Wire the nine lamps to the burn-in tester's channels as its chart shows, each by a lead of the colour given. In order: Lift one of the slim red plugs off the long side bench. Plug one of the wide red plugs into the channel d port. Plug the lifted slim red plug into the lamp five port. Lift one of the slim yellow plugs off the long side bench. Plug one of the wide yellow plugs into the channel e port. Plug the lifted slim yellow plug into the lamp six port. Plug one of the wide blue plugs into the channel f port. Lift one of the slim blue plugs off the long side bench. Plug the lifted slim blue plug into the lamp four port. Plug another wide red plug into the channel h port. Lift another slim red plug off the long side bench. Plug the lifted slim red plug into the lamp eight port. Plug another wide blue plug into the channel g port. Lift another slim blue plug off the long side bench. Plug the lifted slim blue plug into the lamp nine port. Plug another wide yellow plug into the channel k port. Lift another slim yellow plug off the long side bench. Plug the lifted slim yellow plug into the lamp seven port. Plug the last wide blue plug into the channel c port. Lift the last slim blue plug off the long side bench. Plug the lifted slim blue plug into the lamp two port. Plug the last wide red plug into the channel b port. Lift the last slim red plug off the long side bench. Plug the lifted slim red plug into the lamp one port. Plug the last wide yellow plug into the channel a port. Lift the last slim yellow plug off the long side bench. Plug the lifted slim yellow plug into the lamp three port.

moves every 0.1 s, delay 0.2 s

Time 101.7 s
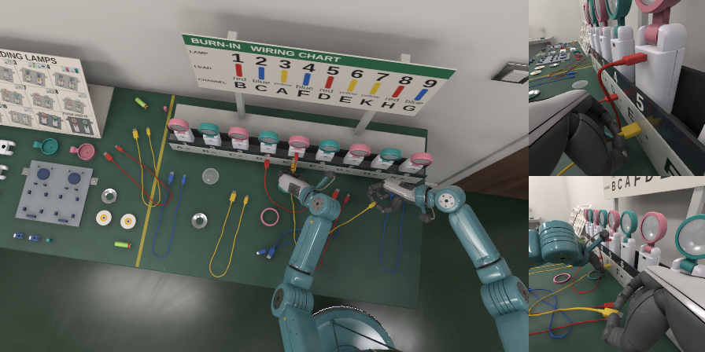C576 R587814301444575465445498583002t518534606i519557608m507545566e656775233 L528833331511582556598500481000t517462605i519449607m506455564e523800230

Lt500511502i498483501m500500507
Lt500512502i498483501m500501504
Lt500510503i498488501m500500502
Lt500504500i499494500m500501505
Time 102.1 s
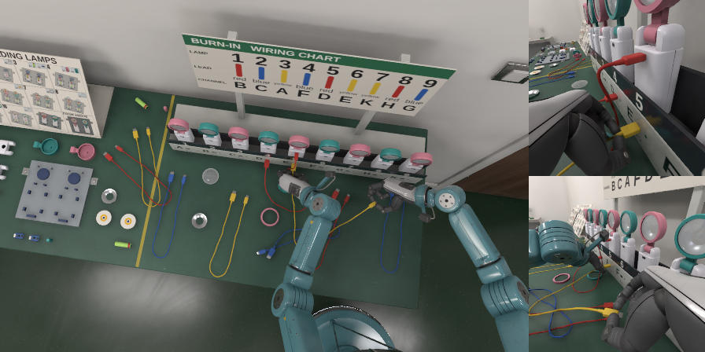C576 R587814301444575465445498583002t518534606i519557608m507545566e656775233 L528833331511582556598500480007t517469606i518438607m506456569e523800231

hold
L500501500
hold
hold
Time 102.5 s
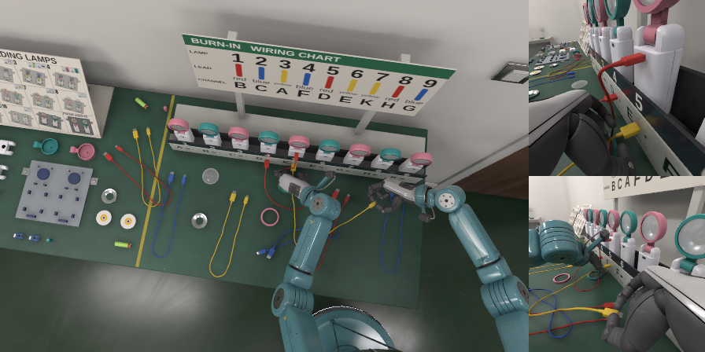C576 R587814301444575465445498583002t518534606i519557608m507545566e656775233 L528833331511583555598500481017t517475607i517429608m506457574e523800231

Li500501500
hold
L500500500
L500498499i500501500
L499495497
L499489492i500501500e491502496
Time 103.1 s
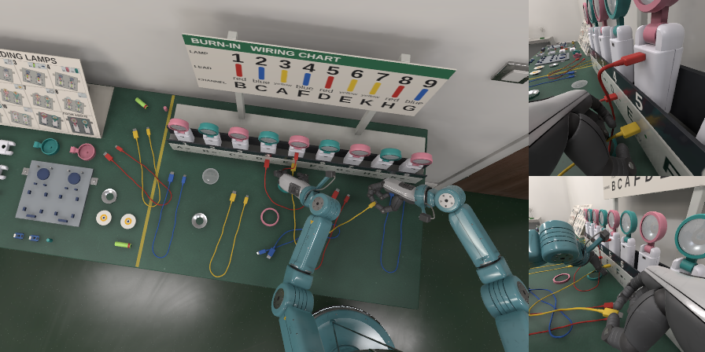C576 R587814301444575465445498583002t518534606i519557608m507545566e656775233 L528833331511583555598500480017t517475607i517430608m506457574e523800231

L500481487500501500500t500498500i500502500
L504471483500503500500t501495500i501505500
L512464481501506499500
L522460479502510498500t500500499i500501500
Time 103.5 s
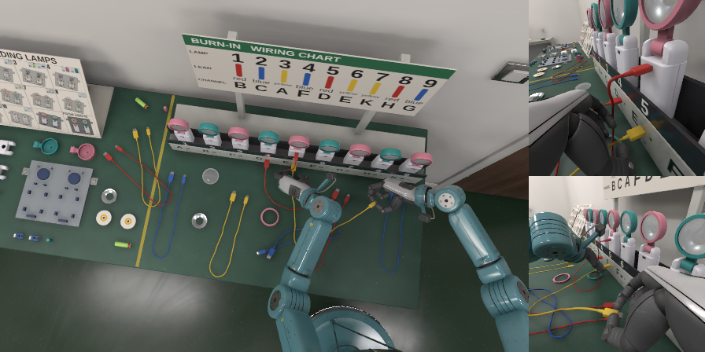C576 R587814301444575465445498583002t518534606i519557608m507545566e656775233 L528827327512583555598500479015t517474607i517432608m506457574e519801228

L530458478503513498500t500499499i500502499m500500499
L536461477503516498500t500501500i500501500m500499500e495501496
L541467476503518498500t500501500e496501496
L544473474504519498500t500498499i501503499m500500499e500504494
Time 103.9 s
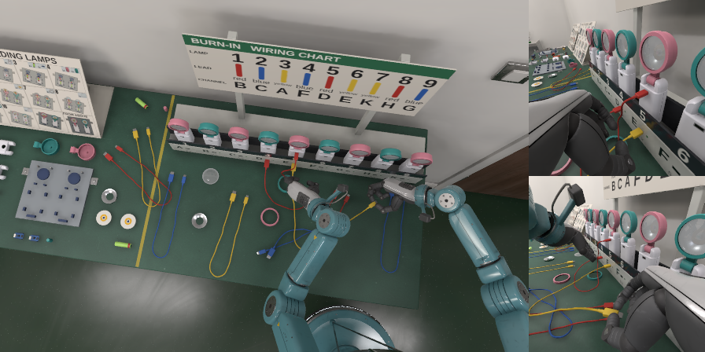C576 R587814301444575465445498583002t518534606i519557608m507545566e656775233 L539809317522580556593499464010t518471606i518435607m506457574e517803225

L547479473504521497500t500499500i500501500m499500500e502506492
L548488472504521497500t500497499i500502499m500500499e502507490
L548497473504521497500t500500501i499499501m500500501e501508487
L544509476504519497500e500509484
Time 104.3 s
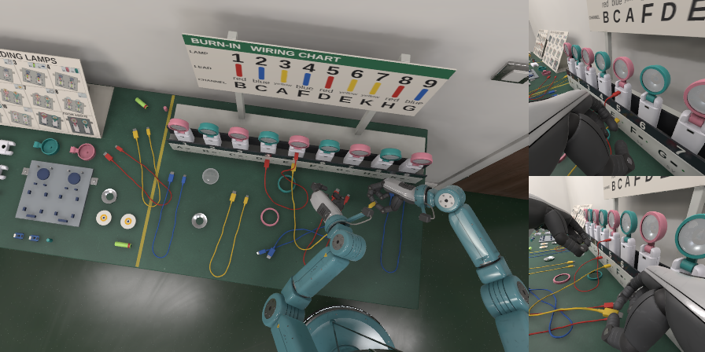C576 R587814301444575465445498583002t518534606i519557608m507545566e656775233 L558799306541576551579499439009t518470606i518437607m506456574e517805222

L539517482504516497500e500509483
L530521490502511498500e501507486
L521521498501506499500e503504491
L512516502e503502496
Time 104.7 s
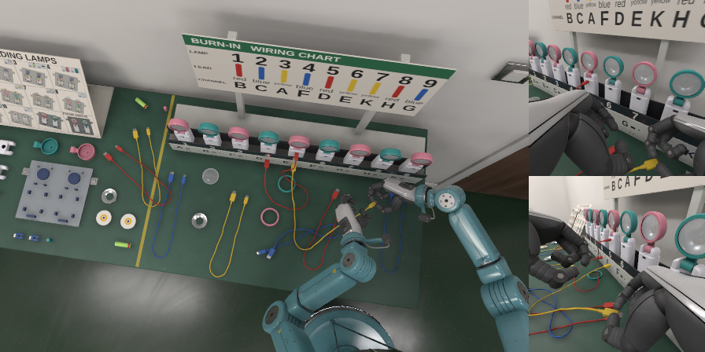C576 R587814301444575465445498583002t518534606i519557608m507545566e656775233 L577803296555571543561500421009t518470606i518436608m506457574e518808216

L506510503
L502505502500500499500
hold
hold
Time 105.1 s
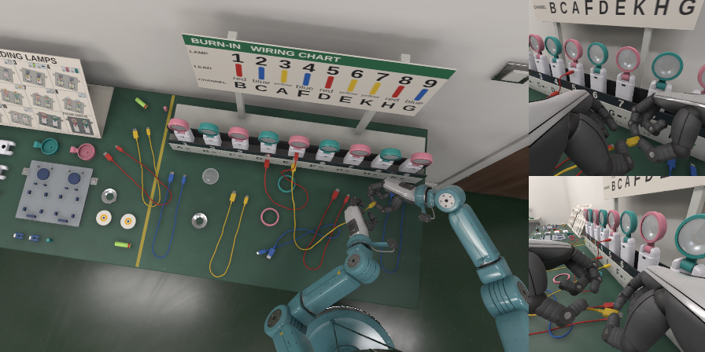C576 R587814301444575465445498583002t518534606i519557608m507545566e656775233 L582809297557571542559500419009t518470606i518436608m506456574e519809214

hold
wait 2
L502502502501500499500
L504506503502500499500
L507510505502500498500
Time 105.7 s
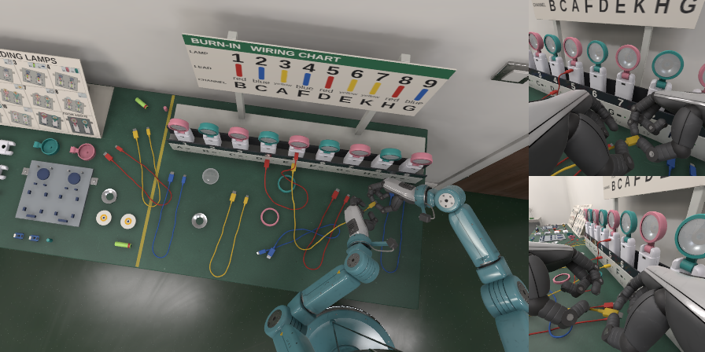C576 R587814301444575465445498583002t518534606i519557608m507545566e656775233 L582809297557571542559500419009t518470606i518436608m506456574e519809214

L508511506502500498500
L508510506
L507508505501500499500
L505506503
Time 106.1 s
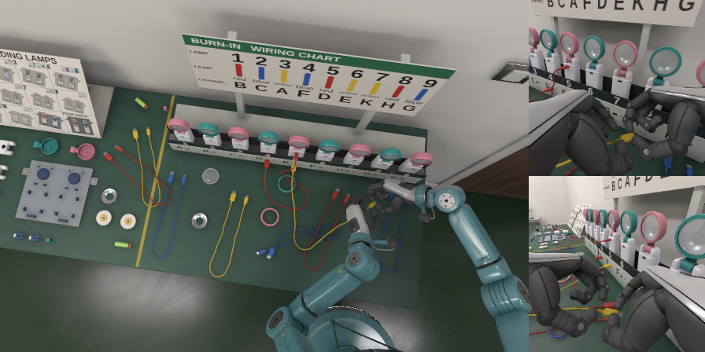C576 R587814301444575465445498583002t518534606i519557608m507545566e656775233 L585813299559568544559501419009t518470606i518436608m506456574e521810213

L503504502
hold
hold
Lt500497500i500503500
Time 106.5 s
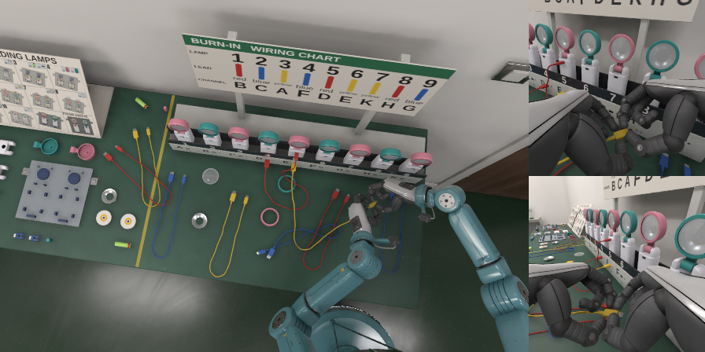C576 R587814301444575465445498583002t518534606i519557608m507545566e656775233 L586815300560567544559501419009t518470606i518436608m506456574e522810213

Lt500495500i501505500
Li501505500
Lt500497500i501505500
Lt500499500i500505500
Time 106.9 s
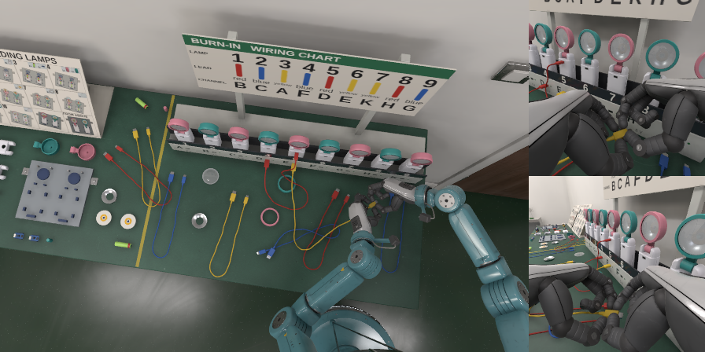C576 R587814301444575465445498583002t518534606i519557608m507545566e656775233 L587815301560567544559501419004t518467607i518440608m506456574e522810213

Lt500502499i500502499
Lt501498497i501504497m500500498
Lt501494496i502506495m500500497
L501500500t500493497i501507496m500500497
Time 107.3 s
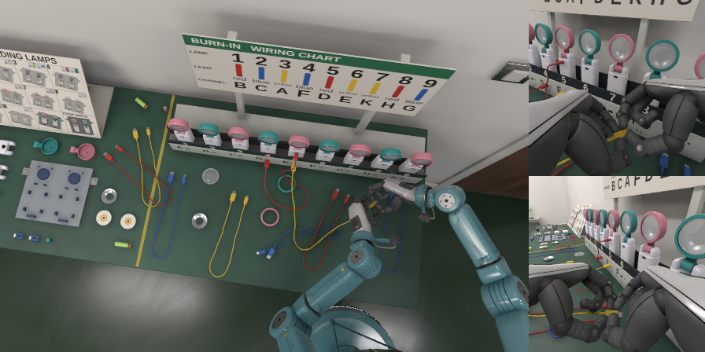C576 R587814301444575465445498583002t518534607i519556608m507545566e656775233 L586815301560567544559501419003t518467606i518442608m506456574e522810213

Lt500492497i501508496m500500497
Lm500500497
Li502509496m500500497
Lm500500497
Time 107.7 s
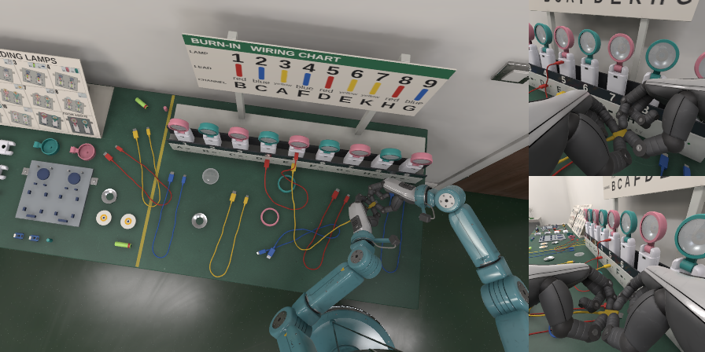C576 R587814301444575465445498583002t518534607i519556608m507545566e656775233 L587815301560567544559501419001t518465605i518443608m506456570e522810213

Ri500498499 Lm500500497
Rt500501499i500499500
Rt500499500i500501500 Lm500500497
Ri500502500
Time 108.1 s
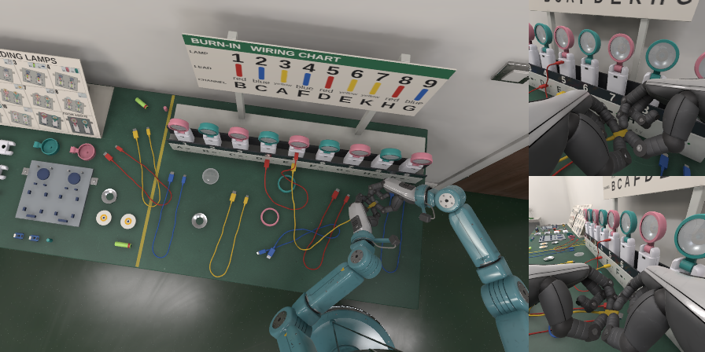C576 R587814301444575465445498583002t518534607i519556608m507545566e656775233 L587815301560567544559501419001t518465606i519443608m506456567e522810213

Rt500498500i500503500
Rt500497500i500503501 Lm500499498
Rt500494500i499508500m500500501
Rt499493501i498510500m500499505
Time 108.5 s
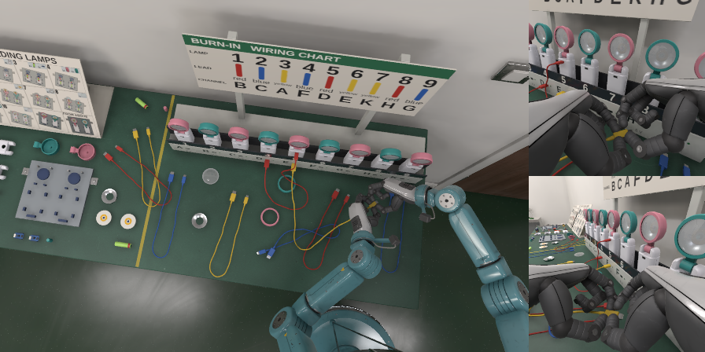C576 R587814301444575465445498583005t518532607i519558608m507545566e656775233 L587815301560567544559501419001t518465606i519443608m506456564e522810213

Rt499497500i498509500m500500505
Rt499501500i498506500m500500505
Rt500502499i500501500m500500504
Ri500498500
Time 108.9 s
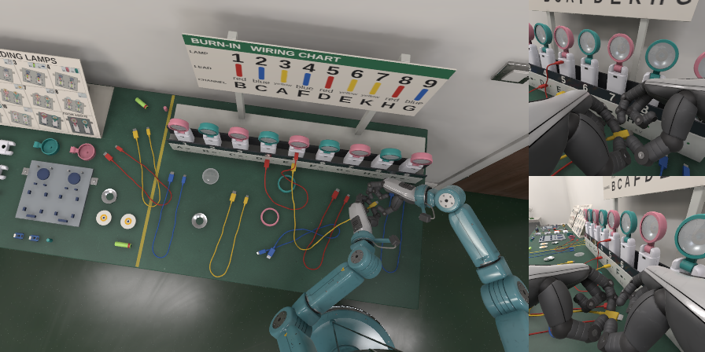C576 R587814301444575465445498583015t518526607i517568608m507544570e656775233 L587815301560567544559501419001t517465606i519443608m506455563e522810213

Ri500497500
hold
Ri500498500m499500501
L499500500t502491496i501510494
R502498501 L495499502500497500500t503484491i503516489m500500501
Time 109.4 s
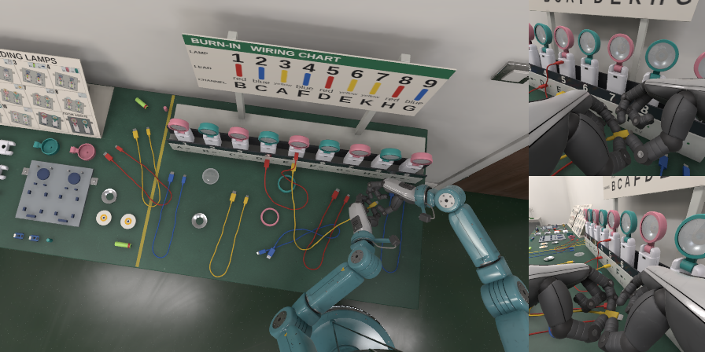C576 R587814301444575465445498583013t518528606i517566608m506544574e656775233 L587815301560567544559501419001t517465606i520443608m506455563e522810213

R504494502 L488497505499493500500t503481489i503518487
R508488501 L478493509499486501500t503480489i504519487
R511483498 L468489514499480501500t503480488e508498507
R509485486 L463488516498477501500i504520486m500500499e504494515
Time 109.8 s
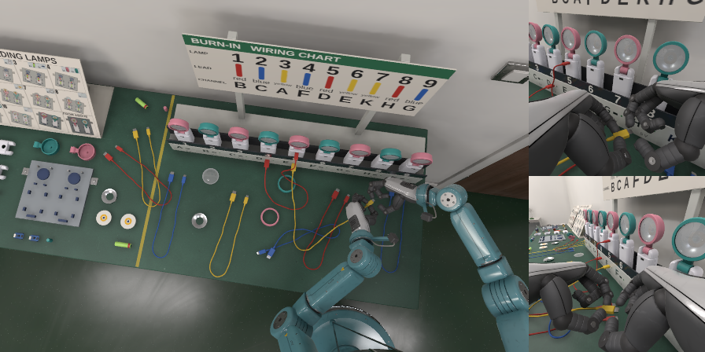C576 R588812302444575465445498583012t518528606i517566608m506544574e657774233 L583814302556568548565500424001t518465606i519443608m506455563e523810213

R503489473 L460487518498475500500e502491521
R500495471 L459487519499473501500e505490522
R498499477 L460487519499473501500e503486526
R498500488 L464490520498476501500e503484525
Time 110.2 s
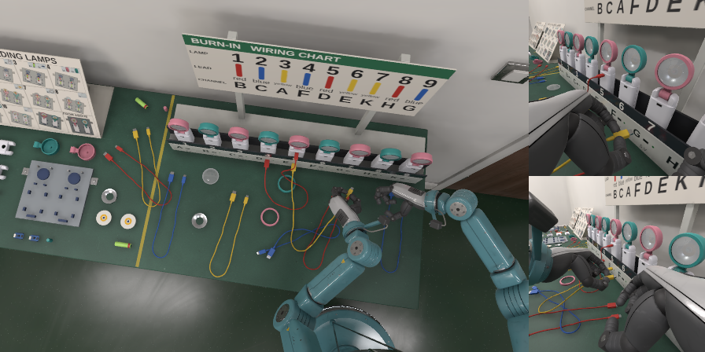C576 R591806294445576465445498583012t518528606i517566608m506544574e667777231 L566809310536569563587499450001t518465606i519443609m506455563e525808218

L470493521499480501500e507486521
L481498520499487501500
L492503519499493500500
L498504515
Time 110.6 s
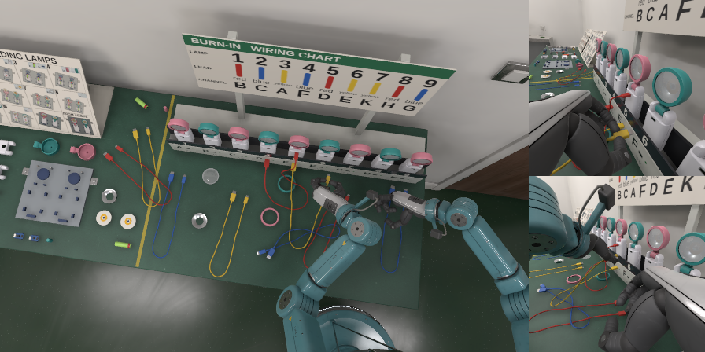C576 R590806290444575465445498583012t518528606i517566608m506544574e671780228 L550806320513571570598500482001t518465606i519443609m506455563e528801230

R500500500 L500504509
L500502504
hold
hold
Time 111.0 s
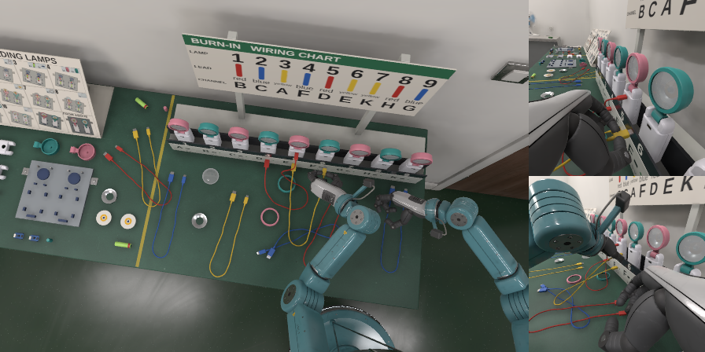C576 R590806290444575465445498583012t518528606i517566608m506544574e671780228 L550807325511571570599499485001t518465606i519443609m506455563e530800232

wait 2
L501500503499500502500
L501499506497500504500
L502498510494499505500
L503498513493499506500
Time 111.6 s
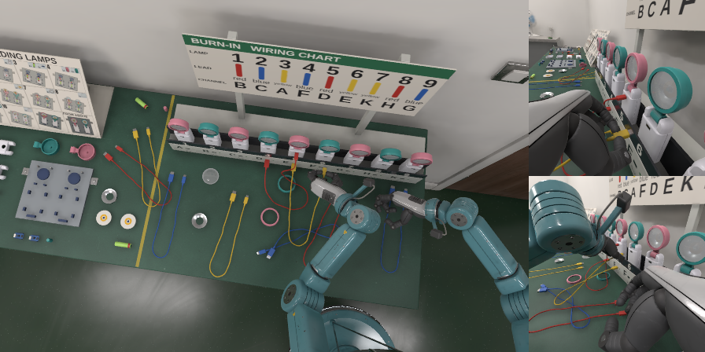C576 R590806290444575465445498583012t518528606i517566608m506544574e671780228 L550807325511571569599500484001t518465606i519443609m506455563e530799232

L503498511494499506500
L501498508496499504500
hold
L500500501499500500500
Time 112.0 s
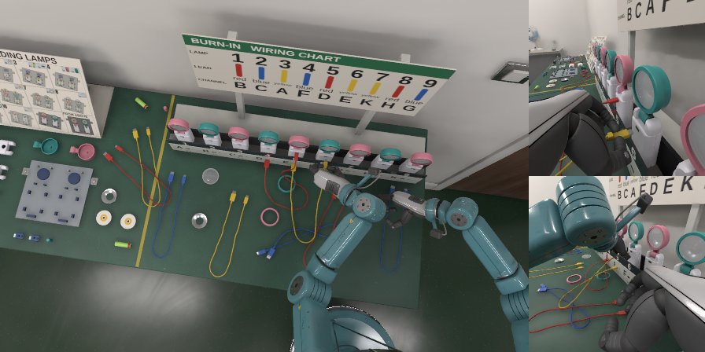C576 R590806290444575465445498583012t518528606i517566608m506544574e671780228 L551807330503578562599508486001t518465606i519443609m506455563e535793239

hold
hold
hold
hold
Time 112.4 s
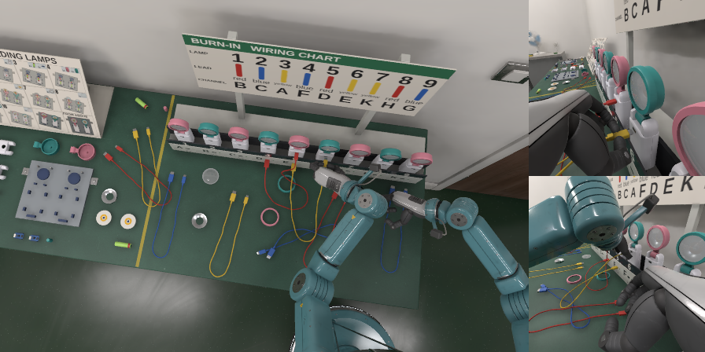C576 R590806290444575465445498583012t518528606i517566608m506544574e671780228 L551806330502579561599509486001t518465606i519443609m506455563e536793239

L500500501499500499500
L500500502
L500499502
L500499502
L500500502
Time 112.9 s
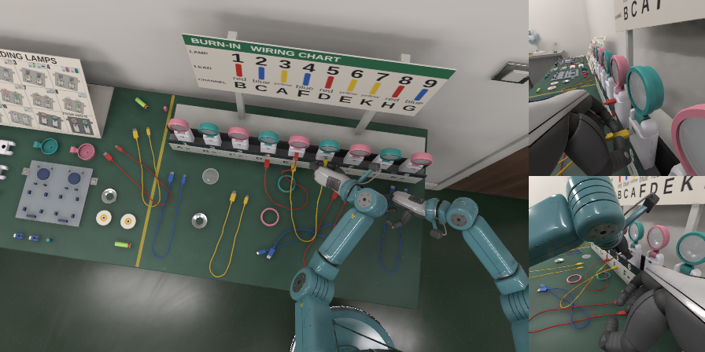C576 R590806290444575465445498583012t518528606i517566608m506544574e671780228 L551807331503580560599507486001t518465606i519443609m506455563e536792240

L501500502
L501500503
hold
L500500503
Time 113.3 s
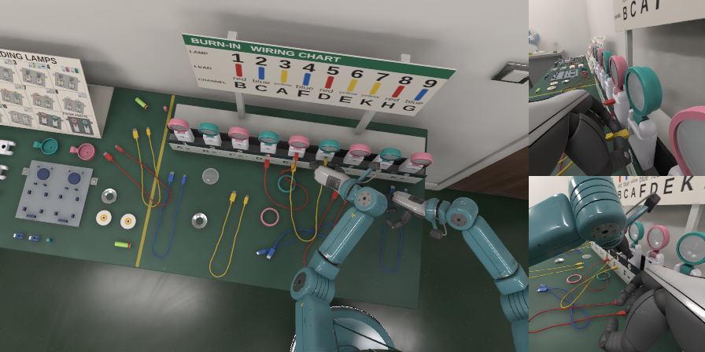C576 R590806290444575465445498583012t518528606i517566608m506544574e671780228 L551806331503580560599507486001t518465606i519443609m506455563e536792240

hold
L501500503
hold
hold
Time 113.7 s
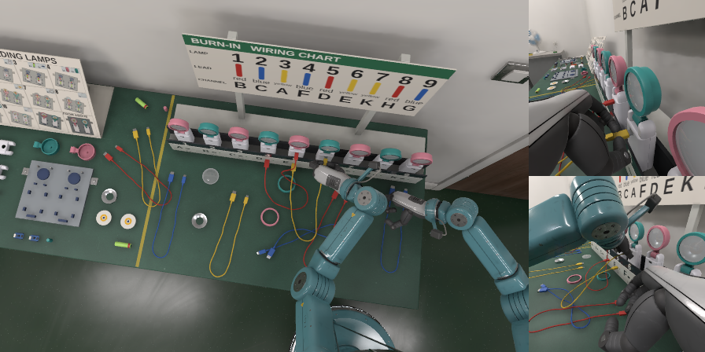C576 R590806290444575465445498583012t518528606i517566608m506544574e671780228 L551806332503580560599507486001t517465606i519443609m506455563e536791240

L501499503500500500500
L502499503499499499500
L502499504497497497500
L503499505496496497500
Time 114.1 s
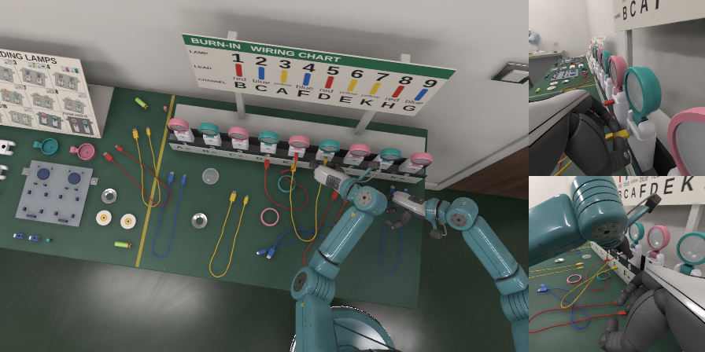C576 R590806290444575465445498583012t518528606i517566608m506544574e671780228 L550806332502580560599507486001t517465606i519443609m506455563e537791241

L503499506498498498500
hold
hold
hold
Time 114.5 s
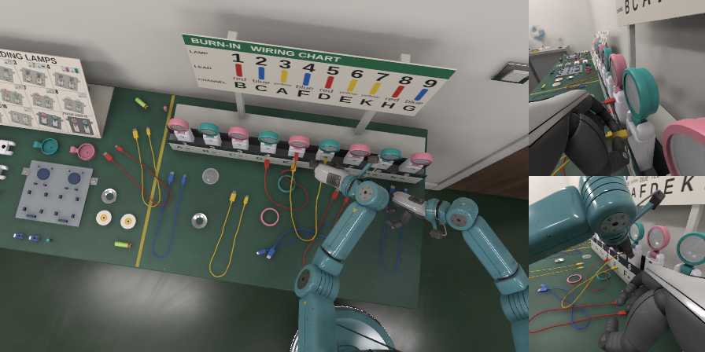C576 R590806290444575465445498583012t518528606i517566608m506544574e671780228 L551806332503582557599504490000t516464605i518443609m506455563e539789242

hold
L503499505499497498500
L504499505498494496500
L504499506498495496500t505482490
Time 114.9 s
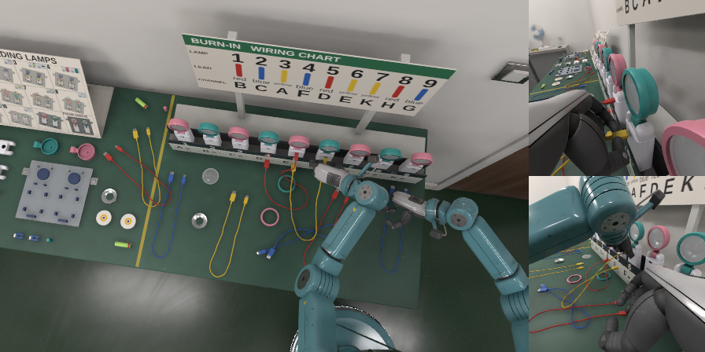C576 R590806290444575465445498583012t518528606i517566608m506544574e671780228 L551806332503582557600503491000t516464605i518443609m506455563e540788243

L504499507
L503499507
L503499507
hold
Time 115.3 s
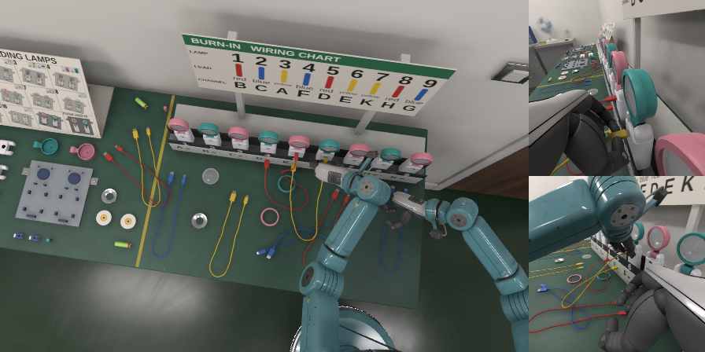C576 R590806290444575465445498583012t518528606i517566608m506544574e671780228 L551806333503583555600499497000t516464605i518443609m506455563e542786244

hold
hold
L502500503
L501500501t504486493i503516489
Lt501495498i501506497
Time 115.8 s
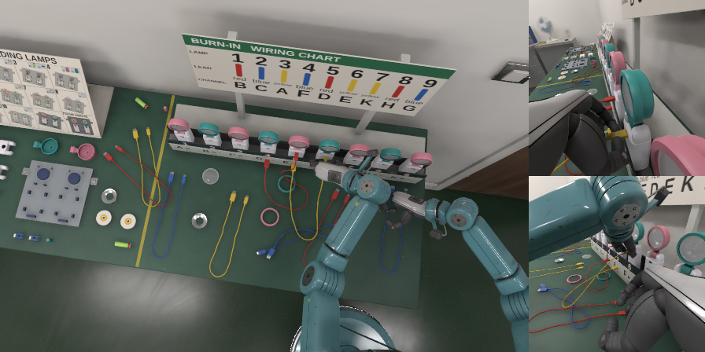C576 R590806290444575465445498583012t518528606i517566608m506544574e671780228 L551806333503583555600499497000t516464605i518443609m506455563e542786244

Lt500501500i499500500
L502500501i499499500
Lt500502500i500498500
Lt500503500i500498500
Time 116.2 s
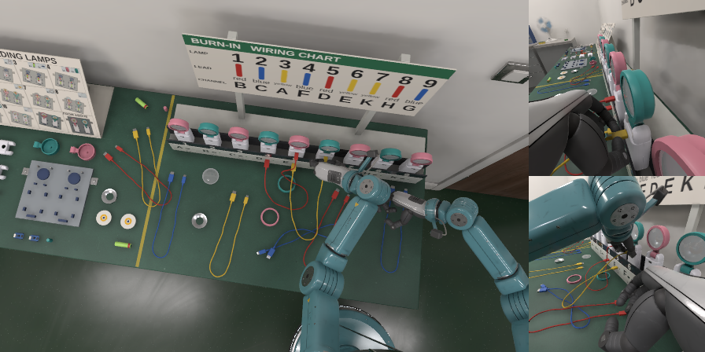C576 R590806290444575465445498583012t518528606i517566608m506544574e671780228 L551806333503583556600499496001t515465605i518442609m506455563e542786244

Lt500506501i500494499m500500502
Lt501506501i499492499m500501506
Lt501503501i499494499m500502507
Lt501501500i499498499m500501507
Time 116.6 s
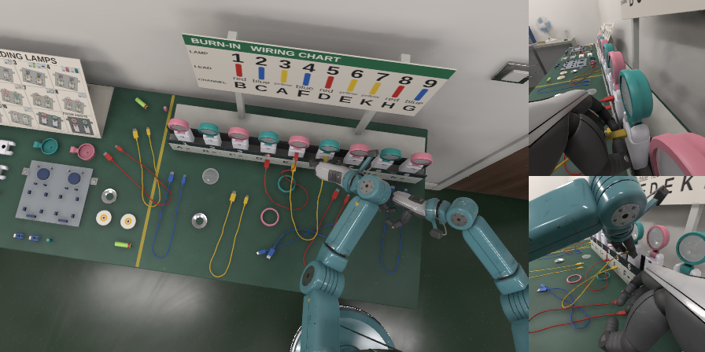C576 R590806290444575465445498583012t518528606i517566608m506544574e671780228 L552806333503583555600499496008t515470606i518437609m506455564e542786244

Lt501500500i500501500m500500506
hold
Li500501500
hold
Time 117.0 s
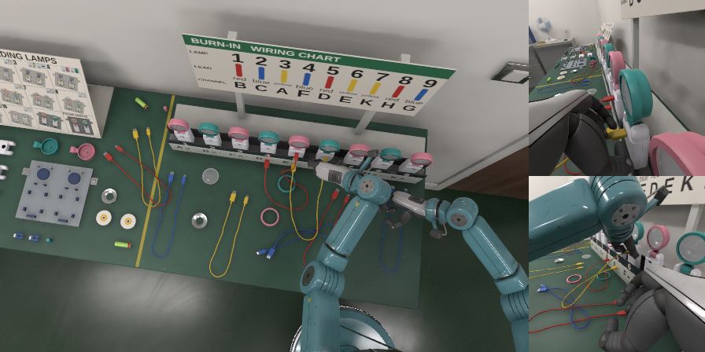C576 R590806290444575465445498583012t518528606i517566608m506544574e671780228 L552806333503583555600499496012t517472606i517433608m506457572e542786244

hold
R506495499 L500498499
R513488498 L499495497
R524477497 L499488492m500500501
R534468495 L497480488500501500500t500503500i500497500
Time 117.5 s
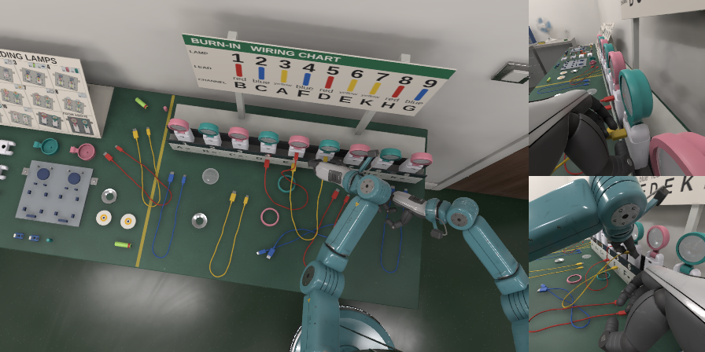C576 R592805290444575465445498583012t518528606i517566608m506544574e673779227 L552806333503583555600499496011t517472606i517434608m506457574e542786244

R541461494 L490470486501503500500e484502500
R544459494 L486465485501505500500e478501501
R542460493 L491472486501508500500
R538464494 L502485487501510500500
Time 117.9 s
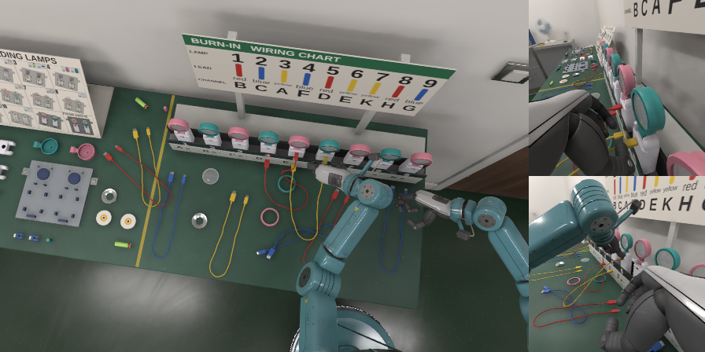C576 R604793288444576466445498584012t518528606i517566608m506544574e682775226 L550798329504583556600499494014t517474606i517432608m506457574e538788244

R528474496 L522503487501511501500
R518484498 L539518485501510501500
R508492499 L549527484501509500500
R503497500 L552530485501508499500
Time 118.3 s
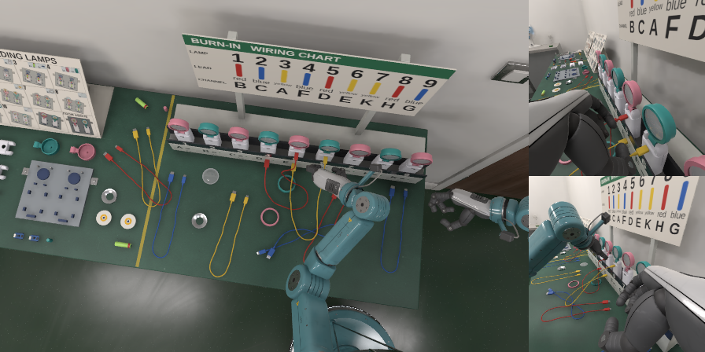C576 R621777285444576465445498583012t518528606i517566608m506544574e693769223 L554792322513582556598500478016t517474606i517431608m506457575e535792240

R500500500 L552533487501507500500e521511486
L551535488501505500500e522508488
L551535488501504499500e519502493
L552535488501504499500e514494502
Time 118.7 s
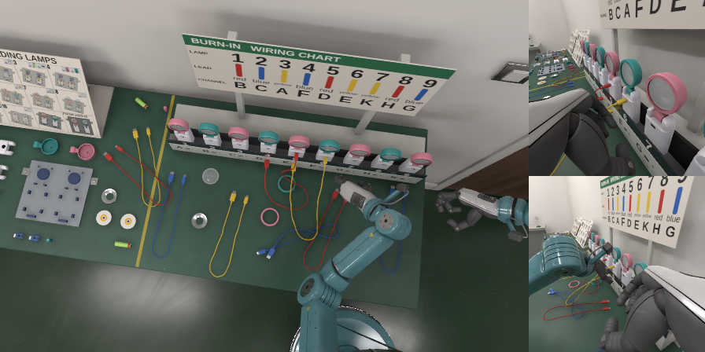C576 R622776285444575465445498583012t518528606i517566608m506544574e693768223 L576805316519581556595500468016t517475606i517431608m506457575e545797234

L550535489500504500500e513488509
L546536490500504500500e517486510
L537533492500503499500e517487507
L527529494500503499500e515489503
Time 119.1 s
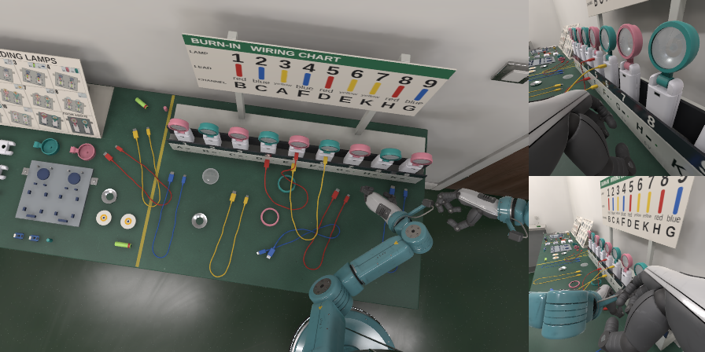C576 R622776285444575465445498583012t518528606i517566608m506544574e693768223 L595819311522580556593500463016t517475606i517431608m506457575e550795235

L515521496e510493502
L505513498e504497502
L501506500
hold
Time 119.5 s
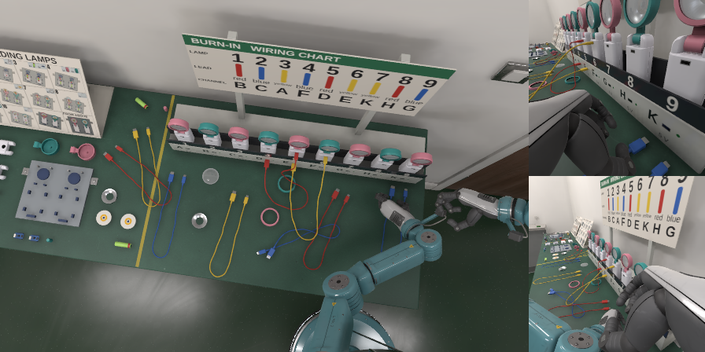C576 R622776285444575465445498583012t518528606i517566608m506544574e693768223 L608832308524580556592500460016t517475606i517431608m506457575e557790237

hold
hold
L501504502
L502508505e504495503
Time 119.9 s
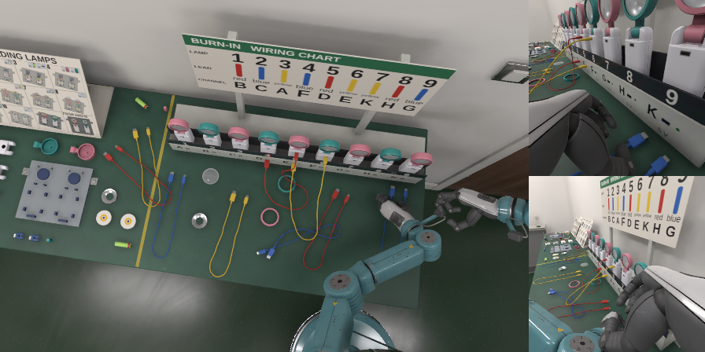C576 R622776285444575465445498583012t518528606i517566608m506544574e693768223 L608833308524580555592500460016t517475606i517431608m506457575e557790237

L504513508500501500500e507492505
L505517511500502500500e511490503
L505516510e514490501
L504512508500501500500e513491500
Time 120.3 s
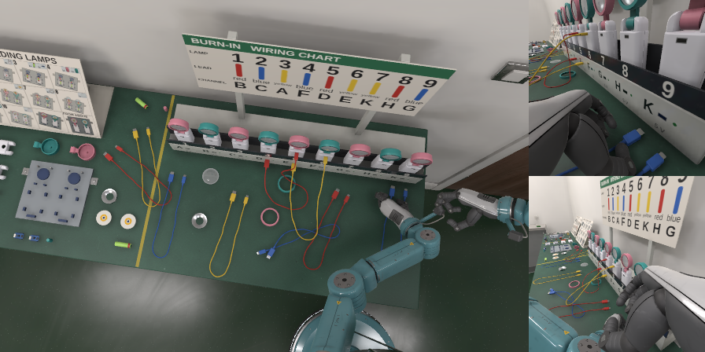C576 R622776285444575465445498583012t518528606i517566608m506544574e693768223 L609838312525580555591500459016t517475606i517431608m506457575e560787238

L502507505e508494500
L500506503e504496500
Lt500498501i500503500
Lt500496501i500504501
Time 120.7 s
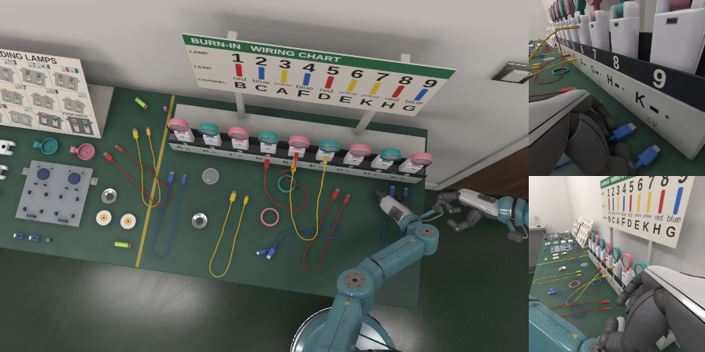C576 R622776285444575465445498583012t518528606i517566608m506544574e693768223 L611840314526579555591500458015t517474606i517431607m506457575e564784238

Li500504501
Li500504500
Lt500497500i500505500
Lt500497500
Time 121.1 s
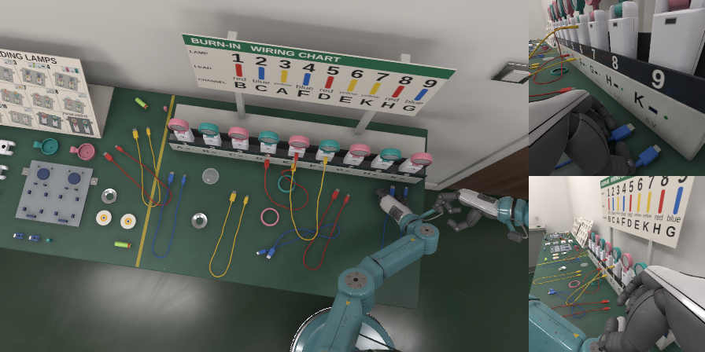C576 R622776285444575465445498583012t518528606i517566608m506544574e693768223 L611840314526579555591500458012t518473606i518435608m506457575e564784238

Lt499496500i500504501
Lt499496500i500504501
Lt499496500i500504501
Lt499496500i500504501
